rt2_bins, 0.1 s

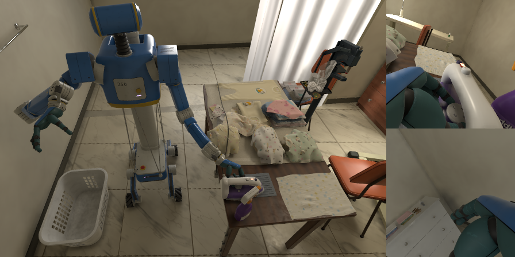R 546 -230 1214, 80 47 -37, 47 -88 -10, 96, tips 15 -12 123, 21 106 124, 4 106 125. L 607 517 834, 87 7 -48, 8 -100 0, 19, tips 16 -24 124, 16 -72 125, 6 -43 72. Base. Camera 1131 221 1837, -68 9 -73, 12 99 0

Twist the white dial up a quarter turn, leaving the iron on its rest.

0 128 128 128 128 128 128 0 128 128 128 128 128 128 128 128 128 128 128 128 128 128 114 245 128 127 128 128 129 128 128 128 127 128 128 128
